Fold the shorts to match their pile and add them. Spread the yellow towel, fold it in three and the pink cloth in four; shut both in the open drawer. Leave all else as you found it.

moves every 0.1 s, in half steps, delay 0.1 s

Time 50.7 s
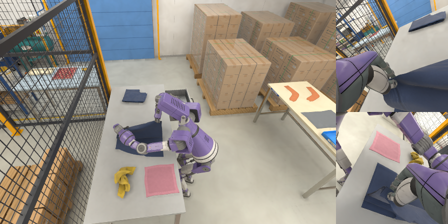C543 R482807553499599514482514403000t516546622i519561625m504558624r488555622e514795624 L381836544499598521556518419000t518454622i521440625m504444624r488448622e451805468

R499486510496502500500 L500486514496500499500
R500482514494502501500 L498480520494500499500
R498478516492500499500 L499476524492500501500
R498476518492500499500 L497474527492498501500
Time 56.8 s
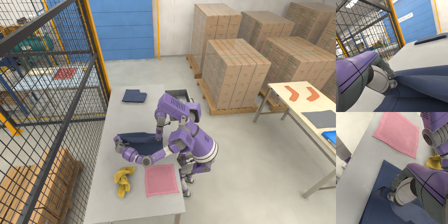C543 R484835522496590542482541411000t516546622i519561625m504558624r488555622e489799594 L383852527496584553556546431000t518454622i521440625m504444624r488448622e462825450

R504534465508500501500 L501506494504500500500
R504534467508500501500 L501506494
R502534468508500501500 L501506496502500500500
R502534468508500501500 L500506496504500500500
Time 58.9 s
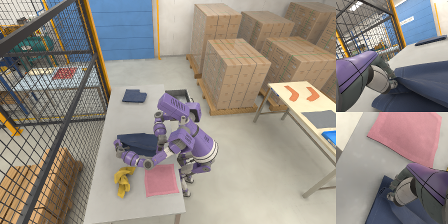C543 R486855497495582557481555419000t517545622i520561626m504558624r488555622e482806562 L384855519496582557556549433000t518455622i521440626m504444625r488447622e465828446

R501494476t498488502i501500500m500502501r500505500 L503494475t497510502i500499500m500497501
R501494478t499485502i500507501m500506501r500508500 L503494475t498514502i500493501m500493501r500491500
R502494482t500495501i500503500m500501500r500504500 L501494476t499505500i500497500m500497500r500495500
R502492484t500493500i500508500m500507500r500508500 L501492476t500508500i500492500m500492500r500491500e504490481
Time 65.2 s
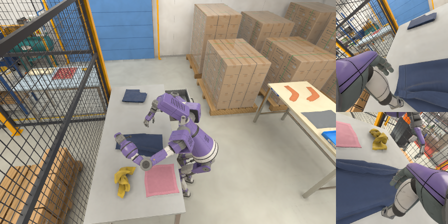C543 R458821556500600500427500431059t515510625i521583625m504584625r487584622e521792628 L395824504499598518556516419069t515495625i521412625m504411625r487411622e461805431

R458500572500530500500 L503496508498500500500
R458500570500530500500 L503496510
R454502570500532500500 L503496510496504500500
R454500566500532502500 L503496510494506501500
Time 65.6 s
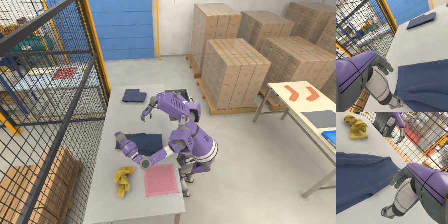C543 R449821572501600499413500450059t515510625i521583625m504584625r487585622e525791630 L396823506499599517556515419070t515496625i521411625m504411625r487410622e460805432

R453502564500530502500 L503496510492506499500
R451504564500530500500 L503496510490508499500
R449504559502532500500 L501494510490510499500
R448506553502532500500e479494491 L501496510488510499500
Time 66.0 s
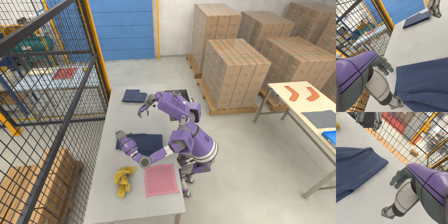C543 R439821586500600499404500471059t515510625i521583625m504584625r487585622e525791630 L397822508499599511552510415070t515496625i521411625m504411625r487410622e458803435

R451506542502528502500e479492491 L503496510488510501500
R458506535500524502500 L503496508490510501500
R469504524500518500500 L501496506492508499500
R478504515502512500500 L499498504494504499500
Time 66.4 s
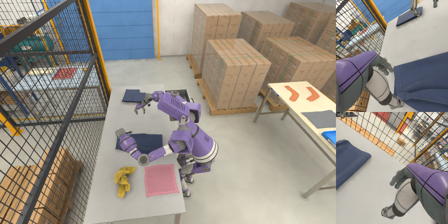C543 R428822596500600499400500493059t515510625i521584625m504584625r487585622e520790628 L397821510500600503545503411070t515496625i521411625m504411625r487410621e456801439

R489502505 L500500502496502500500
R496502500
hold
hold
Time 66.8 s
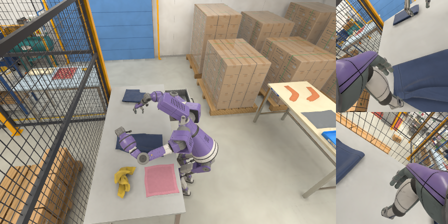C543 R425823598500600500400500498059t515510625i521584625m504584625r487585622e517790627 L397821510500600500543500410070t515496625i521411625m504411625r487410621e455800441

B500499500
B501496505
B503491513
R500500502 B505485522
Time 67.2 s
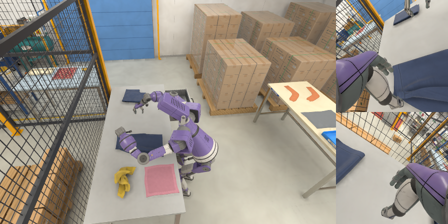C543 R424823598500600500400500497059t515510625i521584625m504584625r487585622e517790627 L397821509500600500544500410070t515496625i521411625m504411625r487410621e455800441

B506480530
B507474537
B509470544
B510467547
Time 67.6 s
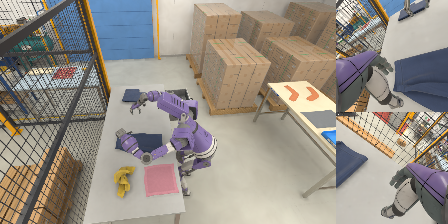C543 R416823594500600500401500487059t515510625i521584625m504584625r487585622e507790632 L398821504500600500553500415070t515496625i521411625m504411625r487410621e461800441

B511466549
B511466550
B511467549
B510469546
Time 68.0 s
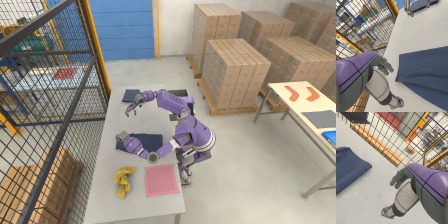C543 R405823587500600500404500472059t515510625i521584625m504584625r487585622e489790638 L400821495500600500565500424070t515496625i521411625m504411625r487410621e472800442

B509472542
B507476536
B505480529
B504486520
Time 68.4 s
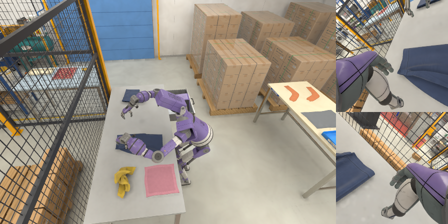C543 R396823581500600500408500461059t515510625i521584625m504584625r487585622e473790641 L403821488500600500574500432070t515496625i521411625m504411625r487410621e482800444

B502492511
hold
hold
hold
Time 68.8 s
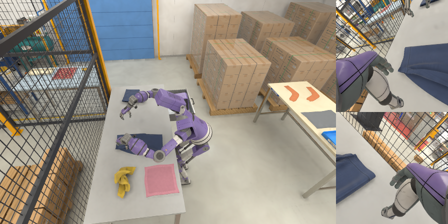C543 R394823579500600500409500458059t515510625i521584625m504584625r487585622e468790641 L404821487500600500575500434070t515496625i521411625m504411625r487410621e484800446

hold
hold
E496497
E485488
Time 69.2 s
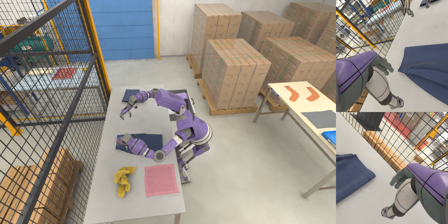C543 R395823579500600500409500458059t515510625i521584625m504584625r487585622e468790641 L404821487500600500575500434070t515496625i521411625m504411625r487410621e484800446

E475480
E476481
hold
hold
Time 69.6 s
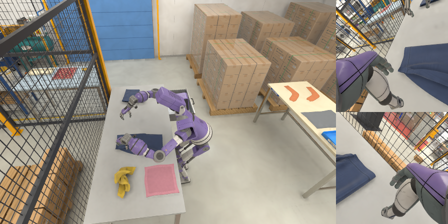C543 R395823579500600500409500458059t515510625i521584625m504584625r487585622e468790641 L404821487500600500575500434070t515496625i521411625m504411625r487410621e484800446

hold
hold
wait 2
R496502489 L498502510498500500500i500499500m500499500r500499500
R490504478500502500500r500499500 L496506522496500497500t500502500i500498500m500498500r500498500
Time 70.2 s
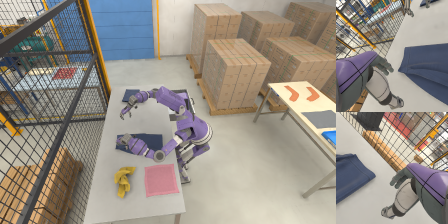C543 R395823579500600500409500458059t515510625i521584625m504584625r487585622e468790641 L404821487500600500575500434070t515496625i521411625m504411625r487410621e484800446

R484506466t501504500i499497500m500498500 L492510533492500497500
R477510457500504500500t500501500i500498500r500498500 L490514545491500496500t500502500i500498500m500498500r500498500
R473516446500504500500t500504500i500497500 L488520555489498494500
R471522440500504500500t500509499i500494499m500496499r500498500 L487528561487498494500t500502500i499498500m500498500r500498500
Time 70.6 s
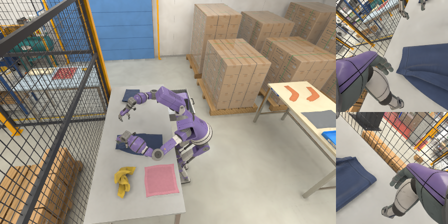C543 R391824572500600500408500460056t515512625i521582625m504583625r487584622e464791635 L403823493502600495575495434073t515497625i522409625m504409625r487409622e480800450

R471528440500504502500t500501500i500499500m500499500 L485530560489500494500
R470532442500504502500t500506500i500496500m500497500r500498500 L487534557489500494500t500502500i500498500m500498500r500498500
R471536446500504502500t500497500i500502500m500499500 L488540553489500494500
R471542446500504500500i500501500m500499500r500498500 L489546549491500496500t500502500i500498500m500498500r500498500
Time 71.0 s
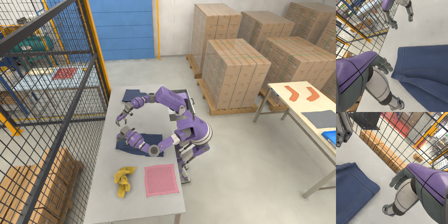C543 R385830559500600500407500463049t515516624i521578625m504581625r487582622e458793622 L400829506507599486575485436077t515499625i521407626m504407625r487407622e473801460

R474548454500504500500t500497500r500499500e486510444 L493548539494500497500i500499500
R475554457 L496554534494500497500
R478554465 L496556524
R481560472 L497560516
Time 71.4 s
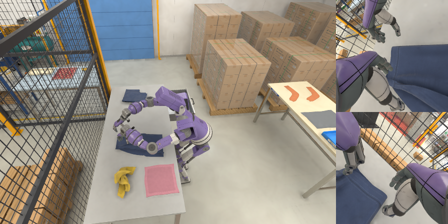C543 R379840549501600500406501465050t515514624i521579625m504580625r487580622e455796610 L398840515511597480575479437081t515501625i521406626m504405625r487405622e470804468

R485558481 L498558510
R490554486 L499550504e506518501
R493540493 L500538502
R495526495 L500526500
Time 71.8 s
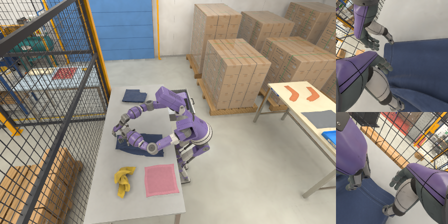C543 R375853544501600500406501465050t515514624i521579625m504580625r487580622e455802601 L398852517511597480575479437081t515501625i521406626m504405625r487405622e471809470

R498514500 L502514500
R500506500
hold
hold
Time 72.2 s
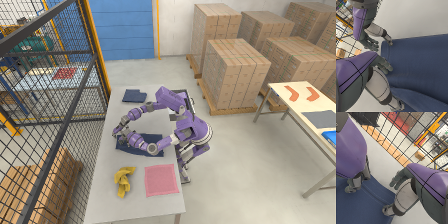C543 R375857544500600500406500465050t515514624i521579625m504580625r487580622e456803599 L398856517510597480575479437081t515501625i521406626m504405625r487405622e471810470

hold
hold
hold
hold
L500500498
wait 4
R500502500
R500506500
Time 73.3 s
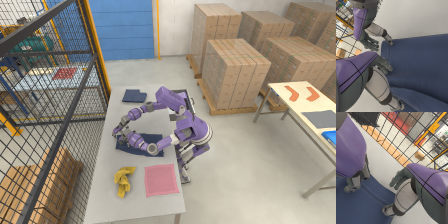C543 R375857543500600500406500465050t515514624i521579625m504580625r487580622e456803600 L398856517510597480575479437081t515501625i521406626m504405625r487405622e471810470

R500510500
R500512500
R500512500
R500512500
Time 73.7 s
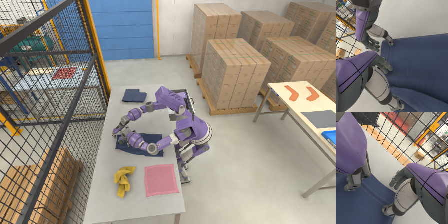C543 R375859543500600500406500465050t515514624i521579625m504580625r487580622e456804599 L398856517510597480575479437081t515501625i521406626m504405625r487405622e471810470

R500512500
R500510498
R500510500
R500512500
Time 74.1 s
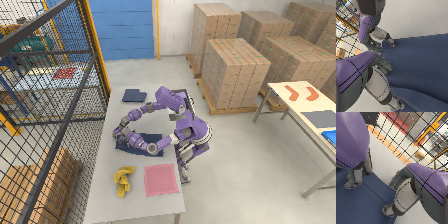C543 R375861543500600500406500465050t515514624i521579625m504580625r487580622e456805598 L398856517510597480575479437081t515501625i521406626m504405625r487405622e471810470

R500512500
R500500500
hold
Rt501500500
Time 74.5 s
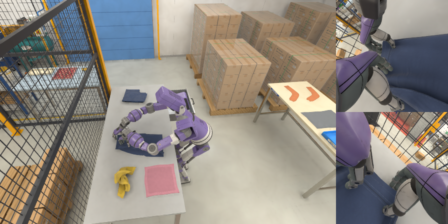C543 R375862543501600500406501465050t514514624i521579625m504580625r487580622e456806598 L398856517510597480575479437081t515501625i521406626m504405625r487405622e471810470

hold
hold
hold
L501500494
L502500488
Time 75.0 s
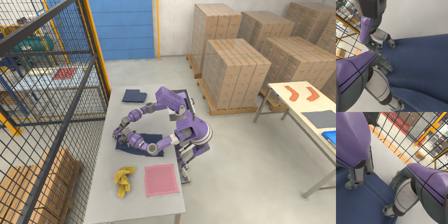C543 R375862543500600500406500465050t515514624i521579625m504580625r487580622e456806598 L398856517510597480575479437081t515501625i521406626m504405625r487405622e471810470

L503500482
L504500478498500498500
Rt501500500 L507500473498502498500
L508500469
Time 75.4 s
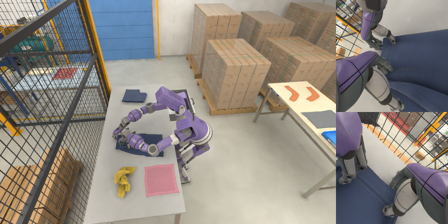C543 R375862543500600500406500465050t515514624i521579625m504580625r487580622e456806598 L399856513511597479575478437081t515501625i521406626m504405625r487405622e472811468

L510500465498502500500
Rt501501500 L512500468498502498500
L516500470498504498500
L518500471
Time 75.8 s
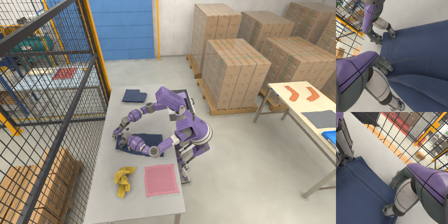C543 R375862543500600500406500465050t515514624i521579625m504580625r487580622e456806598 L401855506511597478573477436081t515501625i521406626m504405625r487405622e475811463

L518500471498504498500
L519500473500504498500
L524502478500504498500
L526502480500506498500
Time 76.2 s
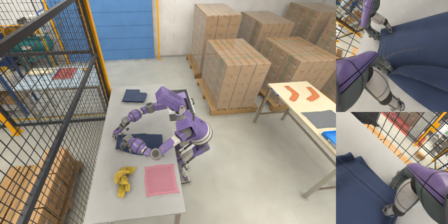C543 R375862543500600500406500465050t515514624i521579625m504580625r487580622e456806598 L406855500511597477571476434081t515501625i521406626m504405625r487405622e479811457

L528500481500508498500
L530500483500508498500
L531502487500506498500
L532502490500506498500
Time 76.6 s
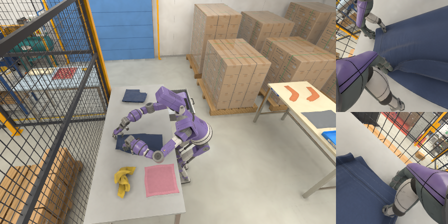C543 R375862543500600500406500465050t515514624i521579625m504580625r487580622e456806598 L412856496511597477567475430081t515501625i521406626m504405625r487405622e483812452

L532500490500508498500
L532500492500508498500
L534502492500508498500
L534502494500508498500e520494479
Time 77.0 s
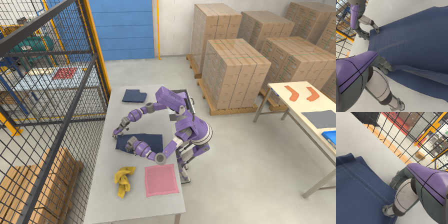C543 R375862543500600500406500465050t515514624i521579625m504580625r487580622e456806598 L419856494511597476563475426081t515501625i521406626m504405625r487405622e488812447

L533502498500506498500e518492481
L533500498500506498500
L531502500500508498500
Rt501500501 L526502501500506498500
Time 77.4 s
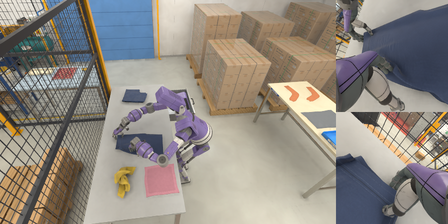C543 R375862543500600500406500465050t515514624i521579625m504580625r487580622e456806598 L427856493510597476559475423081t515501625i521405626m504405625r487405622e492811442

L520502502500504498500
L514500501500504498500
hold
Rt501500500
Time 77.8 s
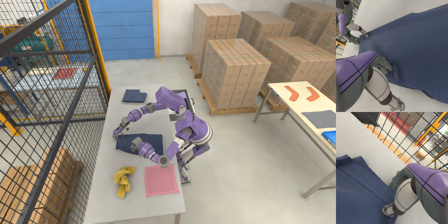C543 R375862543500600500406500465050t515514625i521579625m504580625r487580622e456806598 L430856493510596476556474421081t515501625i521405625m504405625r487405622e495811440

L500502500
Rt501500499
hold
L500500500i500501500
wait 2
L491498502
Rt500501500 L481496505
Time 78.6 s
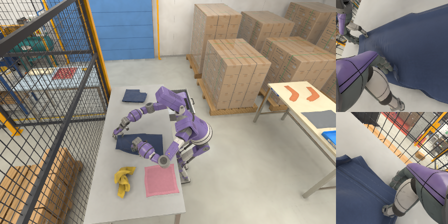C543 R375862543500600500406500465050t515514624i521579625m504580625r487580622e456806598 L431856493511596476556474421081t515501625i521406625m504405625r487405622e495811440

L470492509
L461486511500498500500t500498500i500501500m500502500r500502500
L457474510504492501500t501496500i500502500r500506500
L456464506506484503500t500499500r500502500
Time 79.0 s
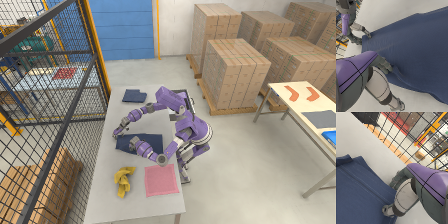C543 R375862543500600500406500465050t515514624i521579625m504580625r487580622e456806598 L425854495511596476556474421080t515501625i521406625m504406625r487405622e490811444

L461458503508476503500t500497500i500502500m500502500r500504500
L467458504509472504500t500488500i500507500m500505500r500505500
Rt500501501 L469464502511472506500t500496500i500504500r500503500
L467470502509472506500t500493500i500505500r500503500
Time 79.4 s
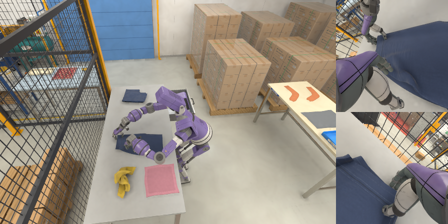C543 R375862543500600500406500465050t515514624i521579625m504580625r487580622e456806598 L416846497513598484568479430071t515495625i521410625m504409625r487411622e486809447

L462474505509470506500t500501500i500501500m500502500
L459482511507472505500t500496500i500503500r500503500
L455488514507472505500t501487499i500508500m500505500
L450492517505472507500t500498500i500504500r500503500
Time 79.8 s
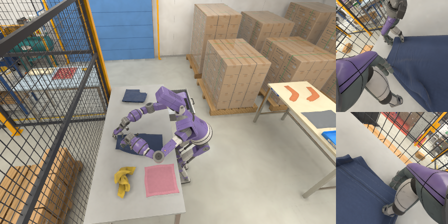C543 R375862543500600500406500465050t515514625i521579625m504580625r487580622e456806598 L408840498511599493583487446062t515491625i521414625m504412625r487414622e483808450

L445492520504472509500t500498500i500502500m500502500
Rt500500499 L447494525502472509500t499504500m500503500r500503500
L448496527502474509500t500502500e471490535
L448496527502478509500t500501500i500501500r500503500
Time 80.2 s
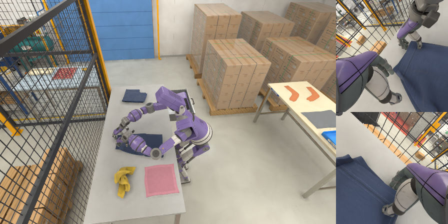C543 R375862543501600500406500465050t515514625i521579625m504580625r487580622e456806598 L397839503507600499593493464053t515486625i521419625m504416625r487417622e477807457

L454498526501480508500t500497500i500502500m501500500
L461500523499482508500t500492499i500504500m500501500
L470500517499488506500t500499500i500501500
L479500512499492504500t500502500m500502500
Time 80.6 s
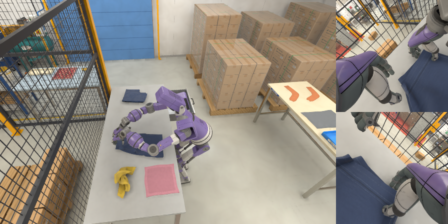C543 R375862543500600500406500465050t515514624i521579625m504580625r487580622e456806598 L386838509502600500598498479049t515484624i521421625m504418625r487420622e472806465

L489500506
hold
hold
hold
L497506506500500498500t500501500i500499500
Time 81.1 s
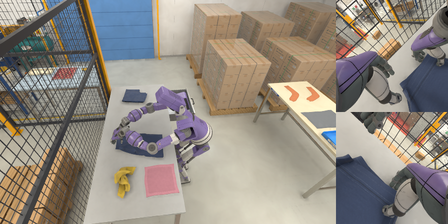C543 R375862543500600500406500465050t515514624i521579625m504580625r487580622e456806598 L383838510500600500599500483050t515485624i521421625m504420625r487420622e470805468

Rt500501501 L492512511t500502500i500498500m500499500r500499500
L487520516501500496500
L485526517499500494500t500503500i500498500m500498500r500498500
L484534521499500494500m500498500
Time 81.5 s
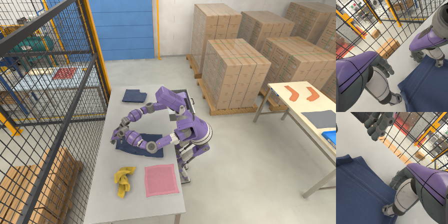C543 R375862543500600500406500465050t515514625i521579625m504580625r487580622e456806598 L382841513503600500599497483053t515487624i521419625m504419625r487419622e469805471

L484540521499500496500i500498500m500498500r500498500
L487546516499500496500
L492548511
Rt500500499 L495546505500500498500
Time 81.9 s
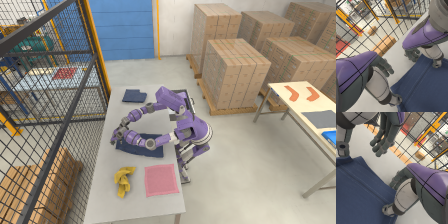C543 R375862543501600500406500465050t515514625i521579625m504580625r487580622e456806598 L379850517507600499598493483057t515489624i521417625m504417625r487417622e467806479

L497540504
L500530500
L500522500
hold
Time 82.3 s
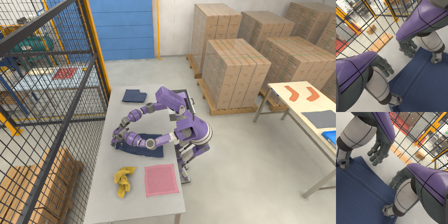C543 R375862543500600500406500465050t515514624i521579625m504580625r487580622e456806598 L378858517507600499598493483057t515489624i521417625m504417625r487417622e467809482

hold
L500500500
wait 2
L500502500
Rt500501501 L500506500
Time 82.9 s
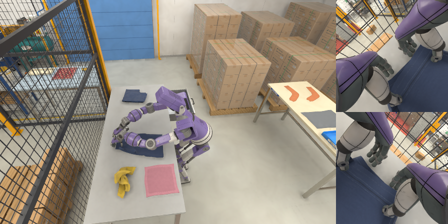C543 R375862543500600500406500465050t515514624i521579625m504580625r487580622e456806598 L378859517507600499598493483057t515489624i521417625m504417625r487417622e467810482

L500508500
L500510500
L500512500
L500512500
